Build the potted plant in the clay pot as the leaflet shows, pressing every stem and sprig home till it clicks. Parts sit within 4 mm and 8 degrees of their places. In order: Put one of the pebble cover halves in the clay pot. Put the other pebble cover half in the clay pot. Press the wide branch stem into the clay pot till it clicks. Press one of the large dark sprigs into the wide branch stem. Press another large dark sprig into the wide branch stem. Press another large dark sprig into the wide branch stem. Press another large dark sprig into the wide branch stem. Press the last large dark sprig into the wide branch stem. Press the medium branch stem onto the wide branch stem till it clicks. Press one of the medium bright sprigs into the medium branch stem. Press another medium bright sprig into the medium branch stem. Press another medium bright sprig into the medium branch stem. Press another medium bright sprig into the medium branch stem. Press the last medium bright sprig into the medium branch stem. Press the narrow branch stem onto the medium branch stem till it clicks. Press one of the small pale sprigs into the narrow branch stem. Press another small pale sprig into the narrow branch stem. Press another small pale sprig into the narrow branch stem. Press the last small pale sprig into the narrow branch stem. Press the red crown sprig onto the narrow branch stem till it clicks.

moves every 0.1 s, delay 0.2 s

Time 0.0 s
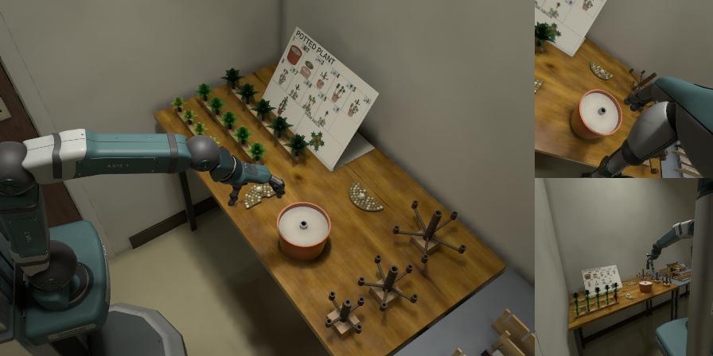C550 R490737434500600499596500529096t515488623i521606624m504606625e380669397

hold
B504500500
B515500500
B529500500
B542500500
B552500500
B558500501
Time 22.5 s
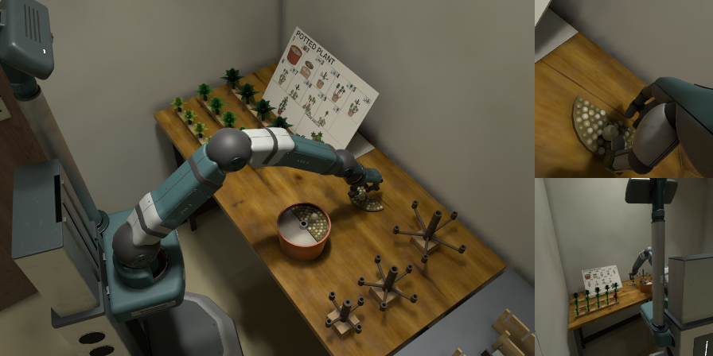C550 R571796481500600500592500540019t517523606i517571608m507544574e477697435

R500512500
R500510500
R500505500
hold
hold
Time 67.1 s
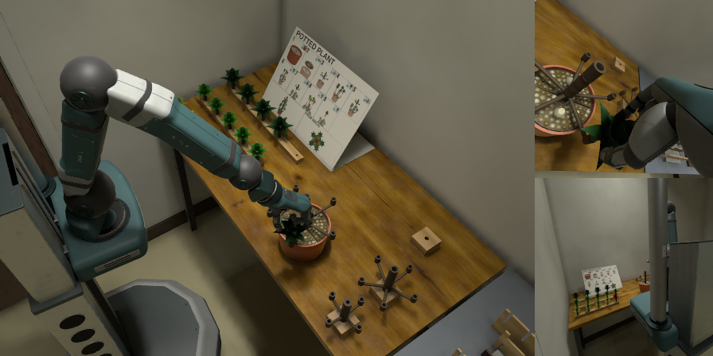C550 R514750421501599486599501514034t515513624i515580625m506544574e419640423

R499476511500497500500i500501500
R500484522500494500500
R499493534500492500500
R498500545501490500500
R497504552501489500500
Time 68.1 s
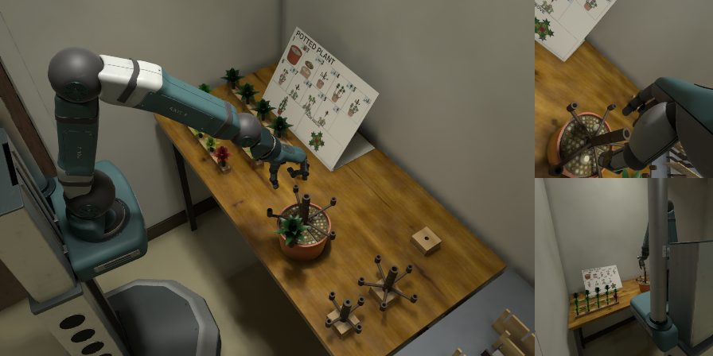C550 R513741452504599487592501538042t515508624i515586626m506544574e413639428

R496514557501489500500
R496515557501490500500
R496515557502491500500
R495516557502491501500
R495516556501491500500
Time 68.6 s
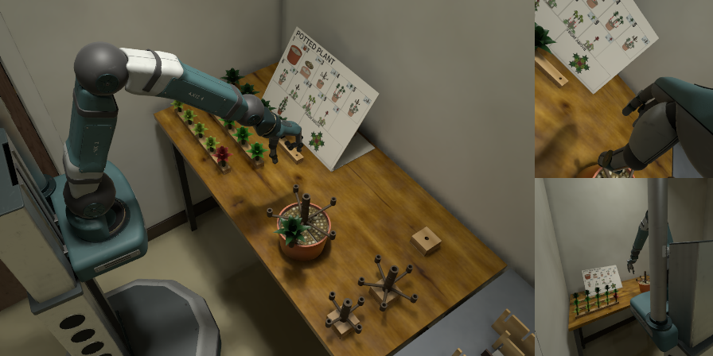C550 R511748481506599489583501556042t515508624i515586626m506544574e422642437

R496517556501491500500
R496518555501492500500
R496518555501492500500
R496518554501492500500
R496519553501493500500
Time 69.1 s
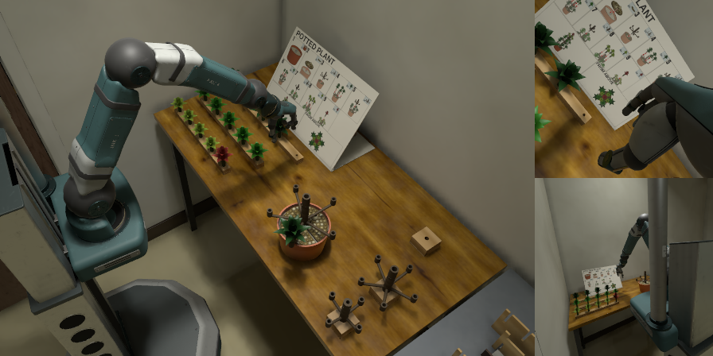C550 R510756510506599492572501569042t515508624i515586626m506544574e431650451

R496519550502494500500
R496517543502495500500
R497515536501496500500
R498514527501497500500
R498512521501497499500
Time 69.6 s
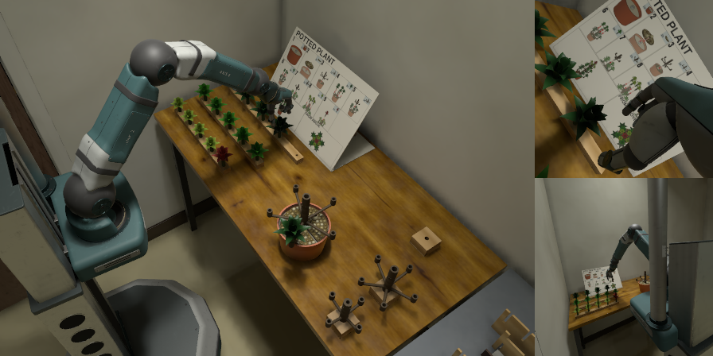C550 R508766536507600494563501578042t515508624i515586626m506544574e438661465

R499506512
hold
hold
hold
R499508500
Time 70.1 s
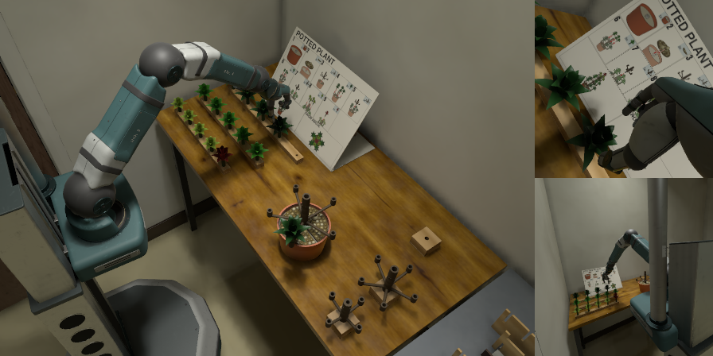C550 R508771545507600495560500580042t515508624i515586626m506544574e440667471

R499516500
R500519500
R500519500
R500516499
R500512499
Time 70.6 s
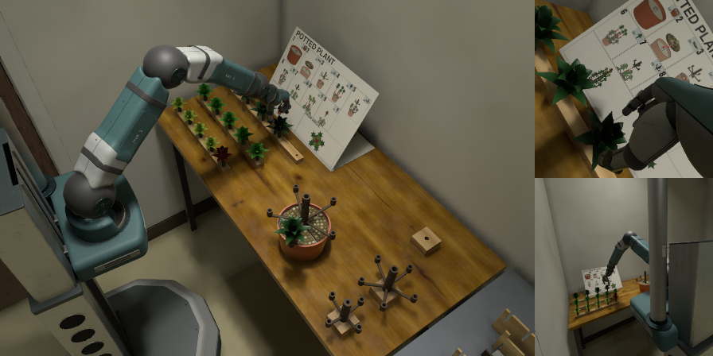C550 R507777545507600495560500580042t515508624i515586626m506544574e441669473

R500506500
R500502500
hold
Rt500506500i500496500
hold
Ri500496500
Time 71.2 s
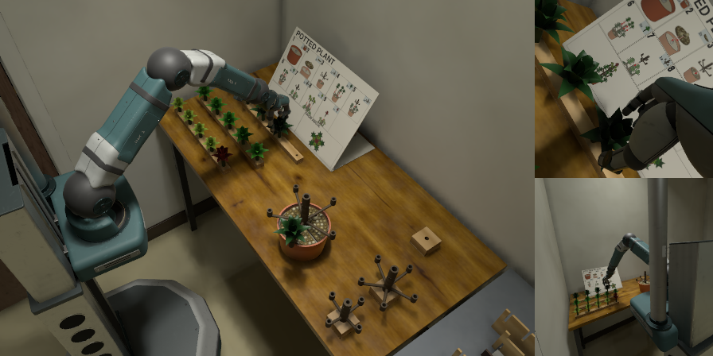C550 R507782545507600495560500580042t515508624i515586626m506544574e443672474

Rt500504500i500495500
Rt500503500i500495500
Rt500503500i500495500
Rt500503500i500495500
Rt500504500i500494500
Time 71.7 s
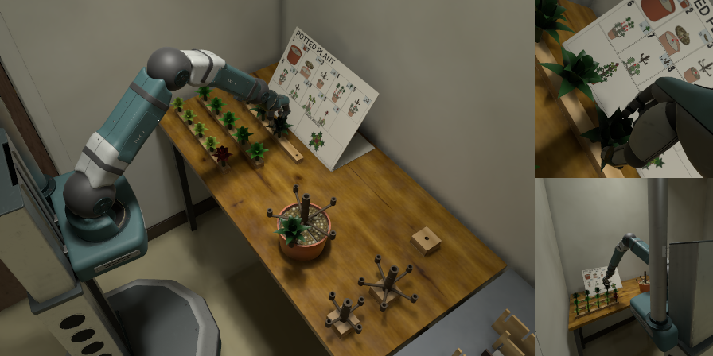C550 R507782545507600495560500580032t515515624i515579626m506544574e443672474

Rt500504500i500494500
Rt500504500i500494500
Rt500504500i500494500
Rt500504500i500494500
Rt501506499i501492498
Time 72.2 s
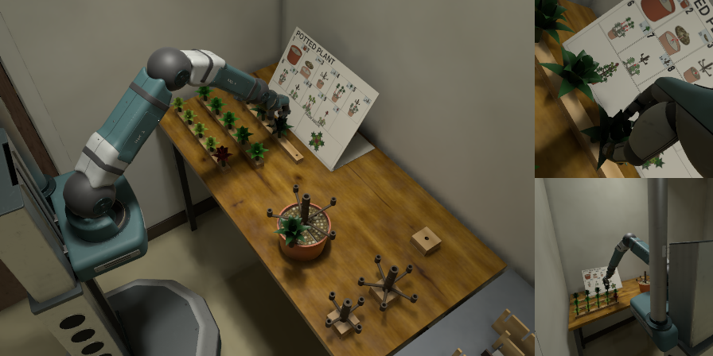C550 R507782545507600495560500580023t515520624i515571626m507544574e443672474

Rt502523494i504476492m500500498
Rt504538486i507464483m500500497
Rt504543482i507461479m500500497
Ri507460479m500500497
Rm500500497
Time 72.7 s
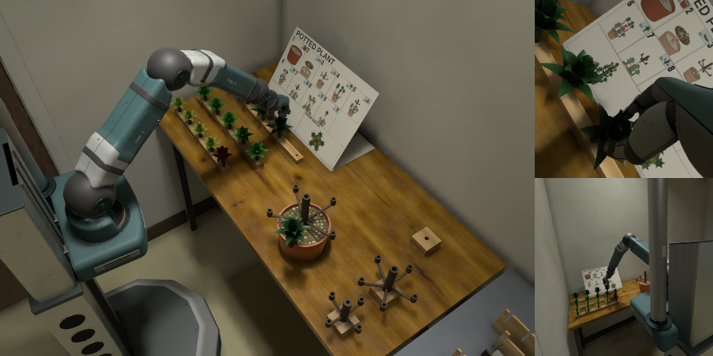C550 R507782545508600495560500580017t515523624i516566625m507544572e443672474

Rt505542482m500500497
Rm500500497
hold
R500498500m500500497
R500488500
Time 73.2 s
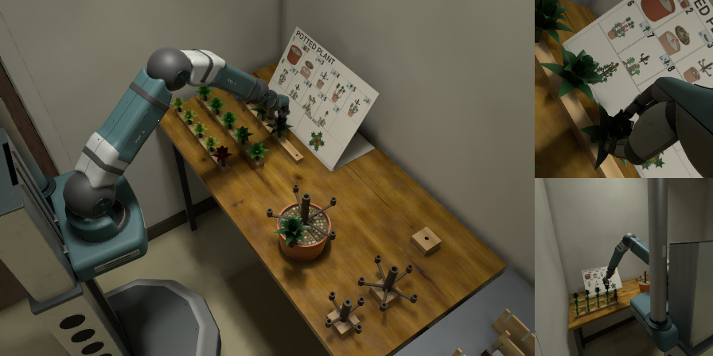C550 R507782545507600495560500580016t515524624i516566625m507544567e443672474

R501477499i507460479m500500497
R502468491500501500500
R505464482500503501500
R508464471500505501500
R512466461500506501500
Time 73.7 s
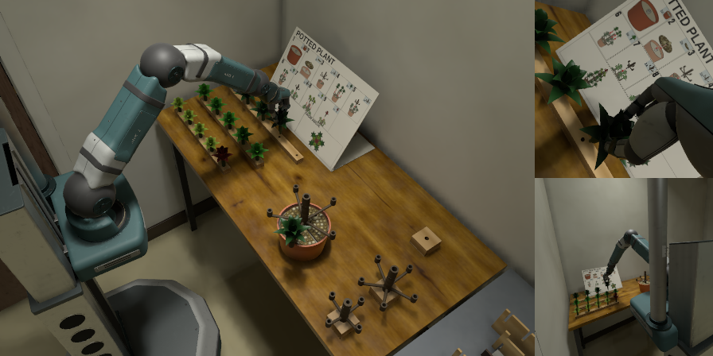C550 R508771543508600495561500579016t515524624i515566625m507544563e440667471

R513469456499507501500
R514471453499508501500
R514474451500509500500
R515476449500509500500
R516478448499510501500
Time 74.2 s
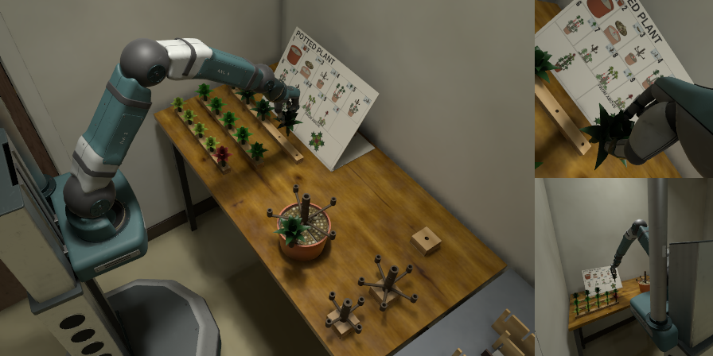C550 R514754521506600494571500571016t515524624i515566625m507544563e435655457

R516479449499510501500
R516480448499510500500
R516482447500510500500
R516483446500511501500
R516485446499511501500
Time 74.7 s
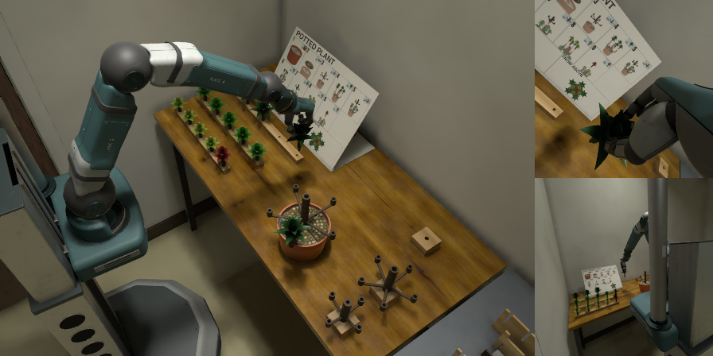C550 R522742495504600493583500556016t515524624i515566625m507544563e430647444

R516486445499511500500
R516487445500511500500
R517489444500512500500
R517491443499511501500
R516494443499511501500
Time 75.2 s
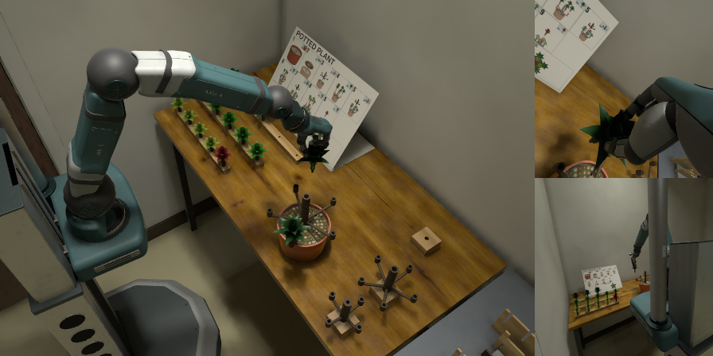C550 R530734467502600493593501538016t515524624i515566625m507544563e427644434

R516497444500511500500
R516502446500511500500
R514508450500510500500
R511514458499508500500
R508518469499505500500
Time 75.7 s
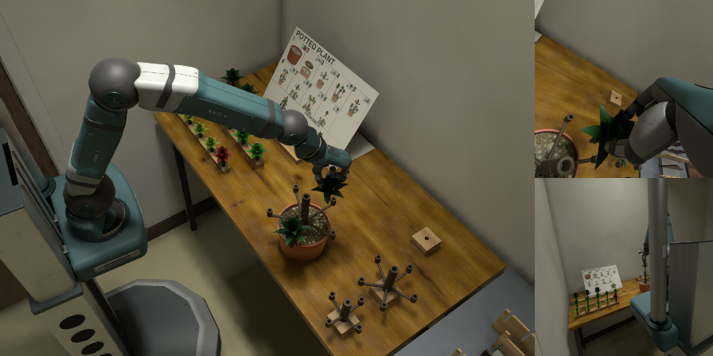C550 R538733438499600492598502518016t515524624i515566625m507544563e429644428

R505520481499503500500
R502518490
R500511495500501499500
R500503498t506542481m500501499
hold
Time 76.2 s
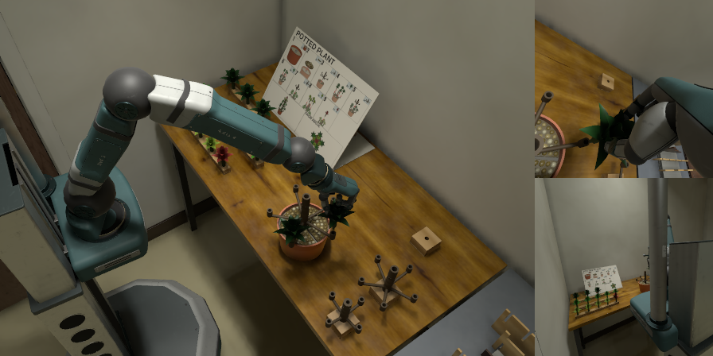C550 R541742427499600492599502511016t515524624i515566625m507544563e435647424

hold
R501503500
R501505500
R501505501501501501500
R500505501
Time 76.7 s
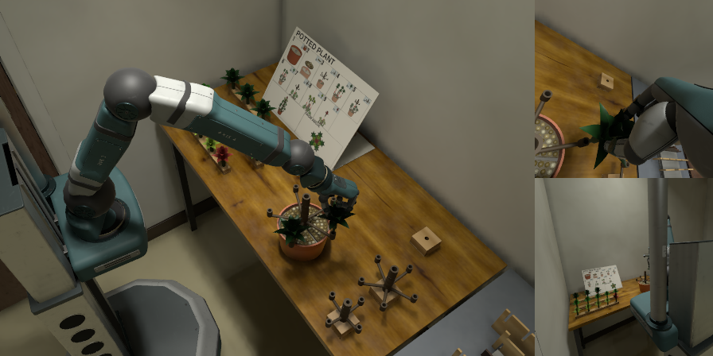C550 R541743427499600492599502510016t516524624i515566625m507545562e436647424

R500505500
R500506500
R500506500
R500506500
R500504500
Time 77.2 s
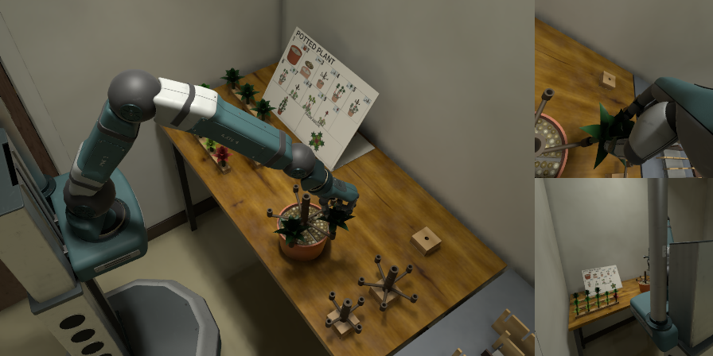C550 R542746427498600493600502509016t516524624i515566625m507545562e438648424

hold
hold
R500503500498498500500
R500507500497496500500
R500508500498497500500
